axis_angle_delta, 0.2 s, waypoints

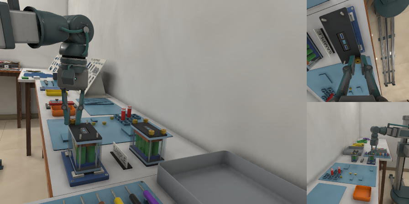R 267 -477 915, 0 0 -100, 24 97 0, 14. Base. Camera -307 -379 1086, 84 -50 -19, -50 -86 9

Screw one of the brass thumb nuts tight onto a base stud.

rotation: 0.00 0.00 -1.00 33.0; gripper: 1.1
base: 0.0 0.0 0.0
